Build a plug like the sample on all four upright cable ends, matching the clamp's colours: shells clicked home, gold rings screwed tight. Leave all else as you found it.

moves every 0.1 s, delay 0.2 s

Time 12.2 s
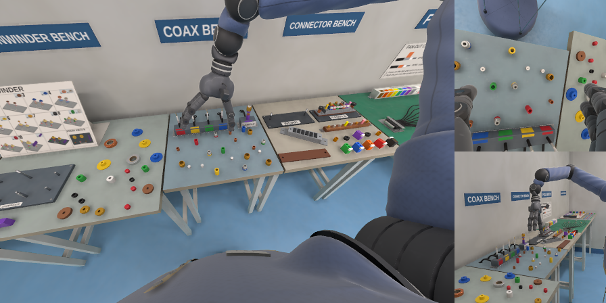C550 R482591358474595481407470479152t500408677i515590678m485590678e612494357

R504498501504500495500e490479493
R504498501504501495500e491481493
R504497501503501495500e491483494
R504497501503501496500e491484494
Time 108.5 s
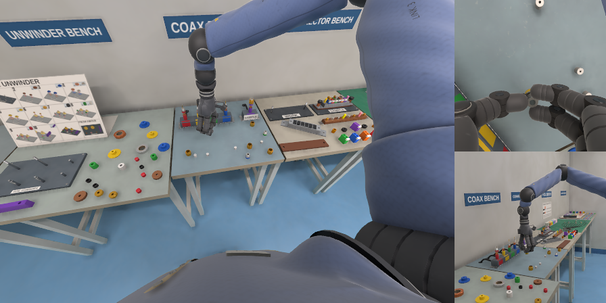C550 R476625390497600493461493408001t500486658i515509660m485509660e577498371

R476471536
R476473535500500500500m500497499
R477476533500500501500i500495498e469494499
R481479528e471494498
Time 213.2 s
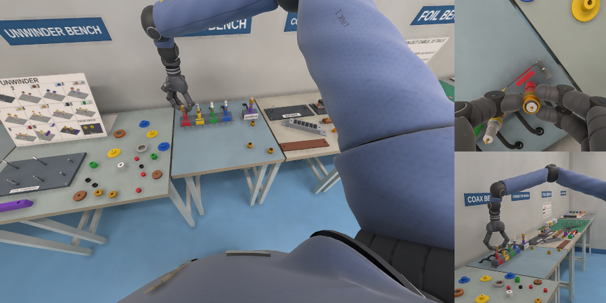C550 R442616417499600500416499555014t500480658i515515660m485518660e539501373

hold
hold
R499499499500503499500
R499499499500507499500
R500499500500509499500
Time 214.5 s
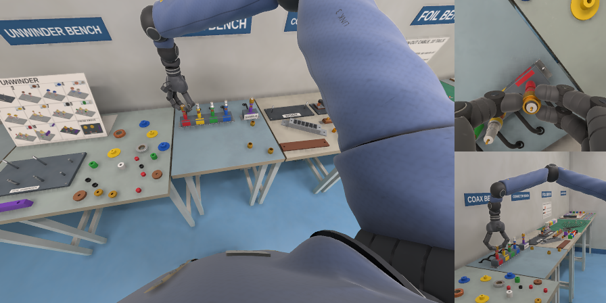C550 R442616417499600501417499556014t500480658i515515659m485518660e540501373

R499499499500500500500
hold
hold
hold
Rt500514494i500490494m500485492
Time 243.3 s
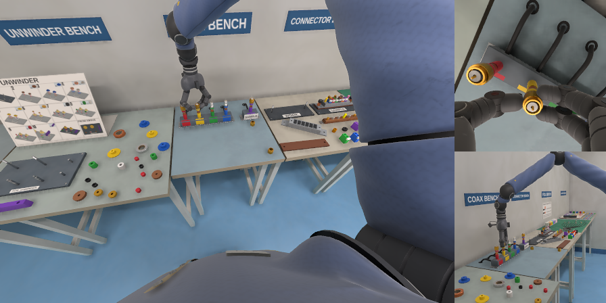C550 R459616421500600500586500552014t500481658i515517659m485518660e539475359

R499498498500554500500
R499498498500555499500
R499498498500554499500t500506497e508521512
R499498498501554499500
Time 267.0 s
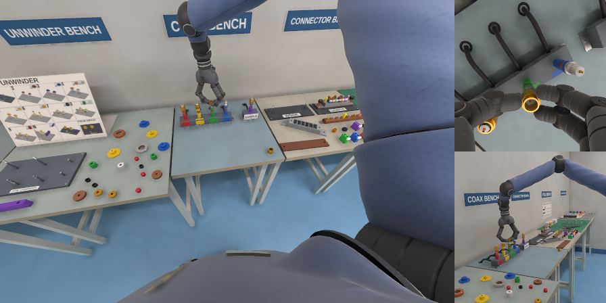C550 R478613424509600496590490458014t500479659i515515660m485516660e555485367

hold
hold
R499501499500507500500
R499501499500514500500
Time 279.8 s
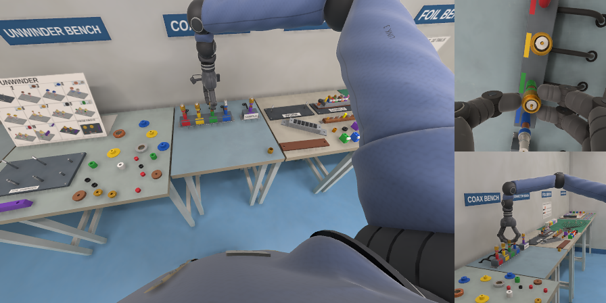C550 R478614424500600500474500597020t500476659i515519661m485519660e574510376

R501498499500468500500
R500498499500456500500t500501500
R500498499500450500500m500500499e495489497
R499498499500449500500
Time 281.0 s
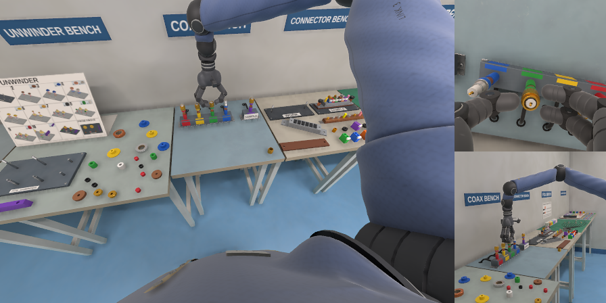C550 R479613424500600500408500461027t500475658i515524661m485524660e570498371

R499498499500448500500e491485493
R498499499500447500500
R498498499500447501500e489484493
R499499499500447501500
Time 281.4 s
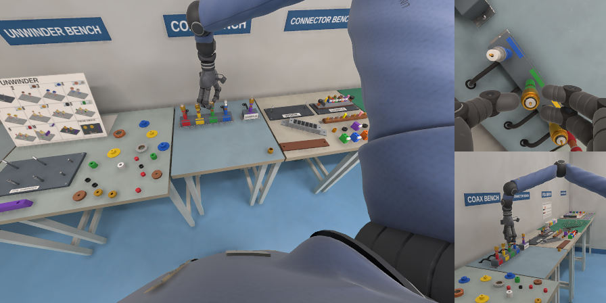C550 R478613424500600500459500409027t500475658i515524661m485524660e567491369

R499498499501447500500
R499499498501446500500e486484492
R498498498500446500500
R499499498500446500500
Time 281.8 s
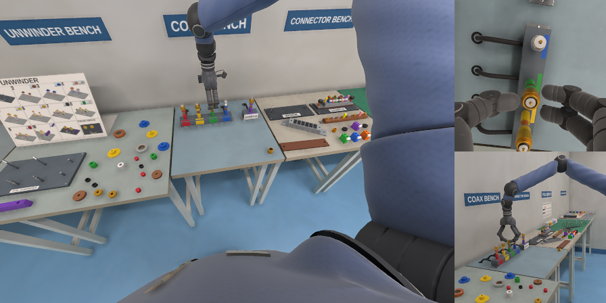C550 R478613425500600500534500406027t500475658i515524661m485524660e562483365

R499500498500446500500e484486491
R500500498500444501500
R499499498500444501500e482485489
R500499499500446500500
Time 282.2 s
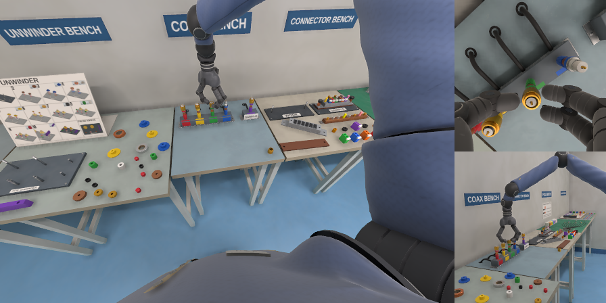C550 R478614424501600500591500458027t500475658i515524661m485524660e556476361

R499500498500448500500
R499500498500450500500e487493495
R501500498500450500500e494498499
R501500499500455500500e499502502
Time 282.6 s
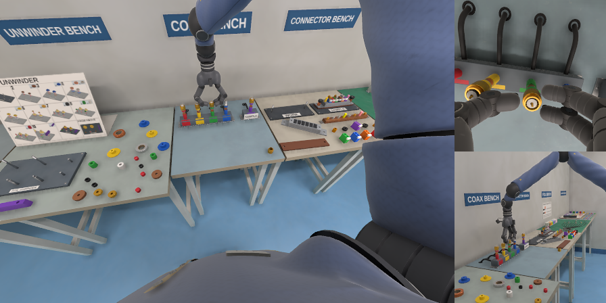C550 R478614424500600500594500534027t500475658i515524661m485524660e549468356

R500500499500473500500
R499499499500490500500
hold
hold
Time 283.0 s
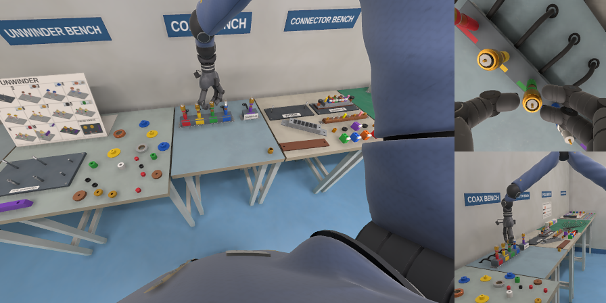C550 R478615424500600500559500581027t500475658i515524661m485524660e547467355

Rt500505500i500494499m500496500e504507505
hold
Rm500496500
R499498499500501500500t500503500i500495500m500496500e503506505
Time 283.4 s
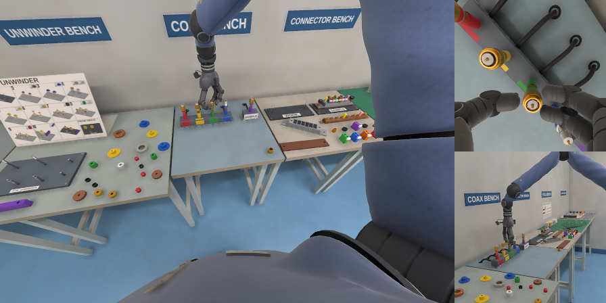C550 R478614424500600500558500582025t500476658i515523660m485524660e548468355

R499498498500502500500t500498500i500501500m500496500e506509507
R499499499500505500500i500501500m500496501e509512509
R499499499500516500500t500501499i500498499m500499500e513517512
R498499499500529500500t500504498i500495498m500498498
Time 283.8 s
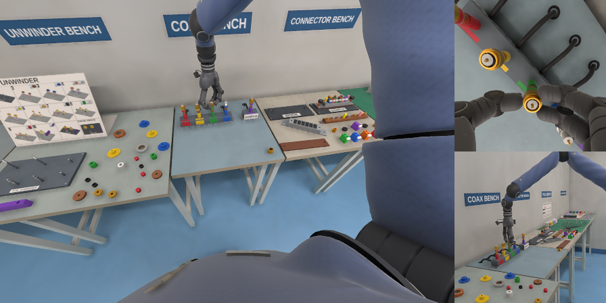C550 R478614424500600500559500581017t500479659i515519661m485519660e550469356

R499499499500541500500t500507497i500493497m500496497
R499499499500550499500t500506497
R499499499500554499500t500506497i500493497m500495498
R499498499500554500500
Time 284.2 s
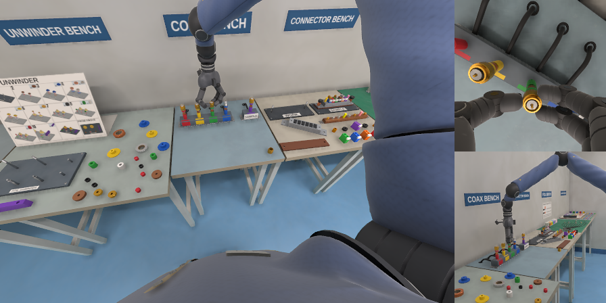C550 R478614424500600500584500554016t500480658i515518660m485518660e556475360

R499498499500555500500e512521512
R499498499500555500500
R499498499500555499500m500496498
R499498499500553500500
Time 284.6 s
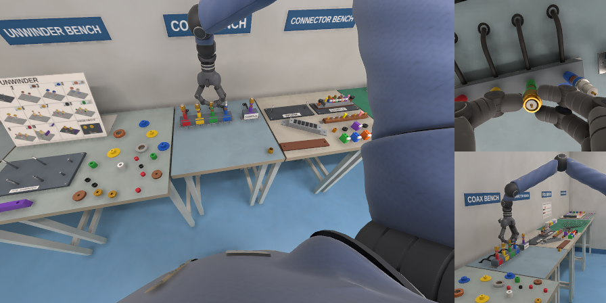C550 R478614424500600500598500479015t500480658i515518660m485517660e562483365

R499498499501553500500e508520509
R499498498501553500500
R499498498500552500500
R499498498500552500500e505519508
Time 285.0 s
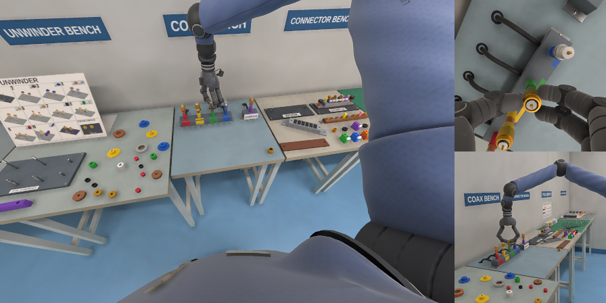C550 R478614425500600500554500416015t500480658i515518660m485517660e567491369

R499498498500552499500
R499498498500552499500
R499498498500551500500e505518507
R499498498501551500500
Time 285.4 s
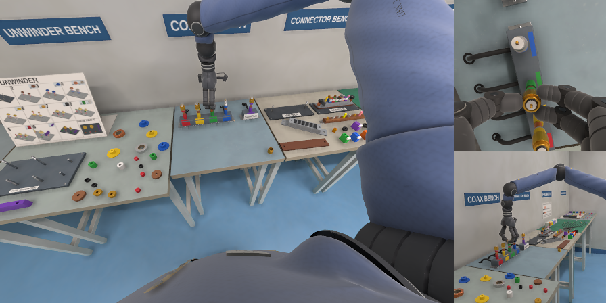C550 R478614424500600500482500402015t500480658i515517660m485517659e569498371

R499498498501552500500
R499498498500551500500e503515505
R498498498500552500500
R498498497500552499500t500507497m500498499
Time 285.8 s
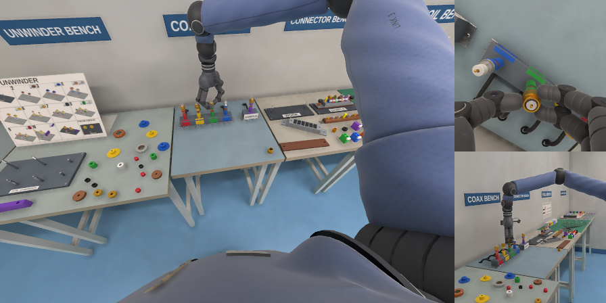C550 R479615424500600500420500440015t500479658i515517660m485517659e573505374

R498498497500551499500e500516505
R498498498500550500500
R498498498500549500500e500512504
R498498498500548500500e497501501
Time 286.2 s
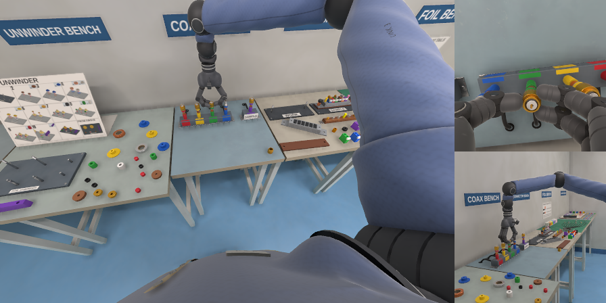C550 R479615424500600500401500510015t500479658i515517660m485517659e574510375

R497498498500546499500e495495499
R497498498500547499500
R497498498500548500500e498509503
R497498498500537500500
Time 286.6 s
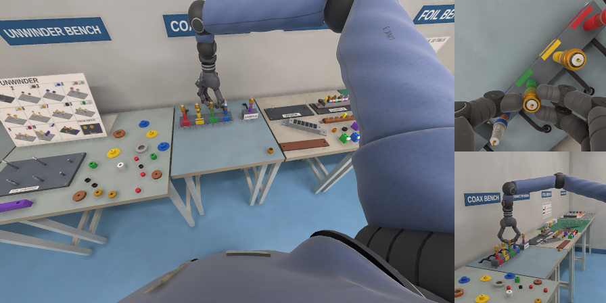C550 R479615424500600500430500572015t500480658i515517660m485517660e574511376

R498498498500518500500
hold
hold
Rt500505497i500495497m500498499e496497500
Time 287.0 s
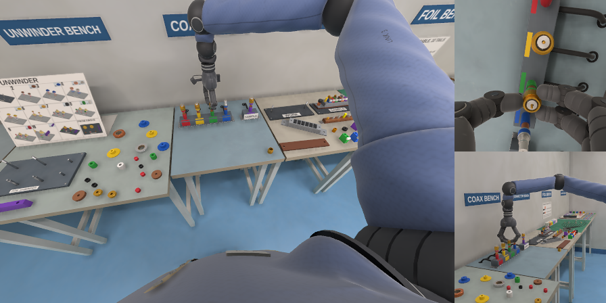C550 R479615424500600500474500597015t500480658i515517660m485518660e575514376

Rt500501500i500498500m500499500e495493499
Rt500499500i500501500m500501500
Rt500498500i500502500m500502500
R498498499500500500500t500496500i500504500m500504500e496496499
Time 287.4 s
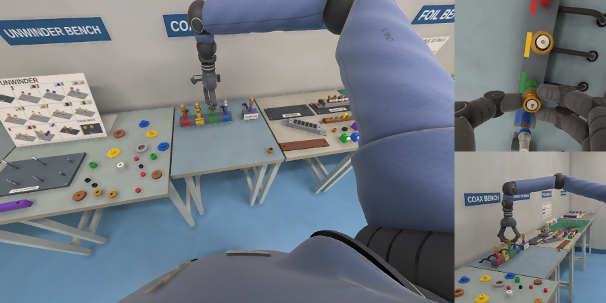C550 R479615424500600500474500597016t500480658i515518660m485518660e575512376

R498496499500499500500t500496500i500505500m500505500e496493498
R499495499500492500500t500496500e498499500
R500496499501483500500t500499500i500503500e499502501
R500498499500468500500
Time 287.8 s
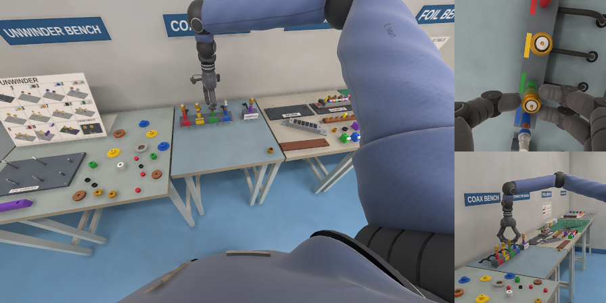C550 R478614424500600500474500597023t500476659i515521661m485521660e574509375

R500498499500456500500
R500498499500451500500e495488497
R499498499500449500500
R499498500501449500500
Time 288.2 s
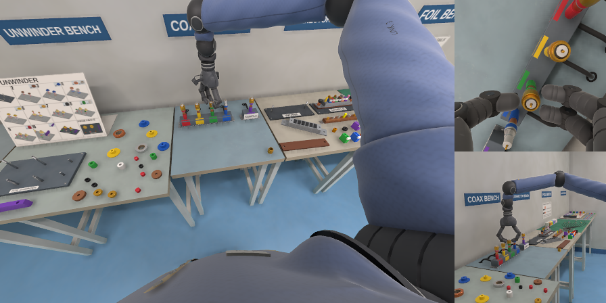C550 R478613424500600500437500578027t500475658i515524661m485524660e574508375

R500499500500450500500e495490497
R500499500500450500500
R500498499500449500500e492487496
R499499499500449500500
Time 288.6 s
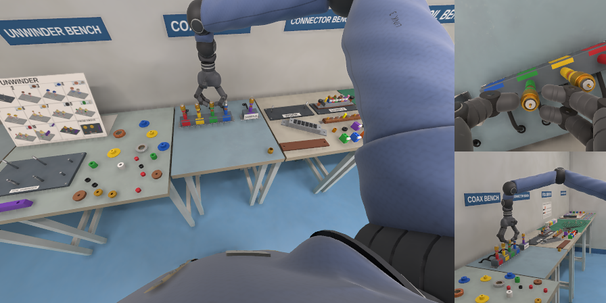C550 R479614424500600500401500515027t500475658i515524661m485524660e572502373

R499498499500449500500e492486495
R499499499500449500500
R499498499500449500500e492485494
R499498499500447500500
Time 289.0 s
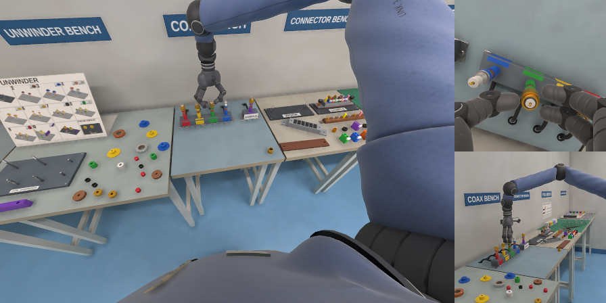C550 R478614424500600500417500445027t500475658i515524661m485524660e569496371

R498498499500447500500e490485493
R498499499500447501500
R499499499500446501500e489484492
R499498499500447500500
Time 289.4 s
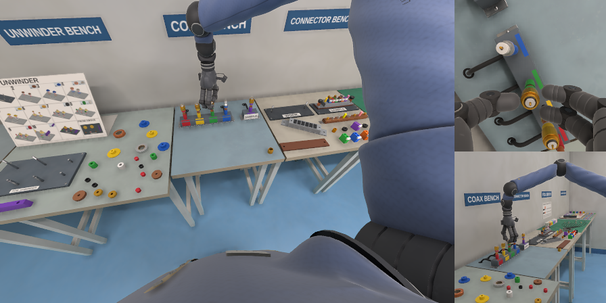C550 R478613424501600500477500403027t500475658i515524661m485524660e565489368

R499498499501447500500
R499499498500447500500
R499500498500447501500e485485492
R499500498500447501500
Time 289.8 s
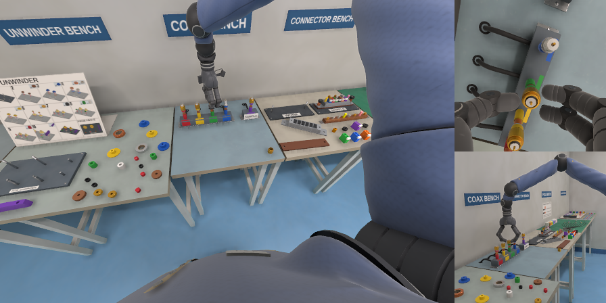C550 R478613425500600500551500414027t500475658i515524661m485524660e561481364

R499499498500447500500
R499500498500446500500
R499500498500446501500e482486490
R500500498500447501500
